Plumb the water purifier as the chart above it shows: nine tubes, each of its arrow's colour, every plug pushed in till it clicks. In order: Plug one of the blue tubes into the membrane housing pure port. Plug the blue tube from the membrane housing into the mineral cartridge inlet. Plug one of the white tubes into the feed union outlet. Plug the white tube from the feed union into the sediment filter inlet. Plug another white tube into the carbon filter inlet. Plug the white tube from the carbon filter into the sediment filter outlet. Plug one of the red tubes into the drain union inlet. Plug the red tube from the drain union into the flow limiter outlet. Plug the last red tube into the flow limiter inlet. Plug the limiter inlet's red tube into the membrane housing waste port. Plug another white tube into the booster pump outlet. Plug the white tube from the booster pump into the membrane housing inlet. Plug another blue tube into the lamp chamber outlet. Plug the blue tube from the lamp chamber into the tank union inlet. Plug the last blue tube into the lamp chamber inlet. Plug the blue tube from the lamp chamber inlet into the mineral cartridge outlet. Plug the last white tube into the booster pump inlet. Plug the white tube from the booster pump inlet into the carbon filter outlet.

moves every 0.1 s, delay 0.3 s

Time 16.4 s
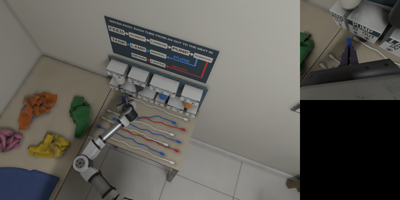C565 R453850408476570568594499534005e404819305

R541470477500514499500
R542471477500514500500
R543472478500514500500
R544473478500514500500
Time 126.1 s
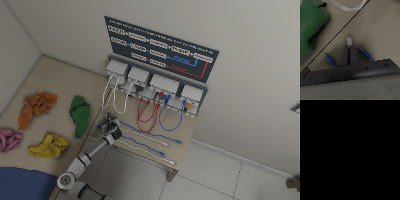C565 R421877388465571561586500550005e388816282

hold
R499496498500501500500e498493496
R498490495500503501500
R498482489501506501500
R500477483501509502500
R506477481502513504500
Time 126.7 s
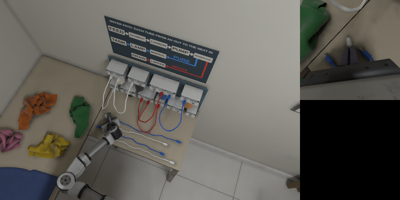C565 R421877387465571561587500550005e388815281

R512483481502516506500
R518491487502517507500
R523498494501517508500
R526502503501516509500e503492507
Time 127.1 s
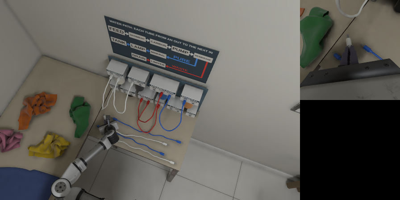C565 R421868381471568567592503538005e385809272

R528504509501516509500
R529503516500516509500
R528502521499515510500
R528500527499515510500e515489531
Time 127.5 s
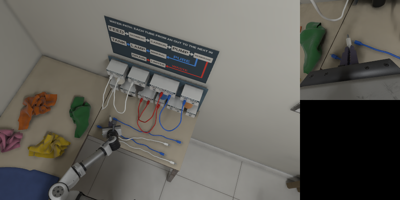C565 R430866378480564574598514515005e384805269

R527498531499514510500e519487534
R525492536498514510500e522483534
R522488539497513509500e524481532
R517485537497511507500e523479526
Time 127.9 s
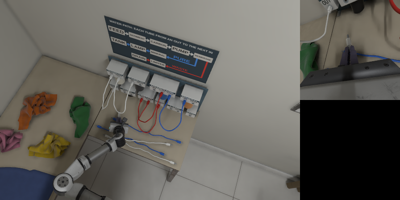C565 R444867389490562578595529489005e391800284

R513486531498509505500e520481519
R509490522499507502500
R506494514499505501500
R503497507500502500500
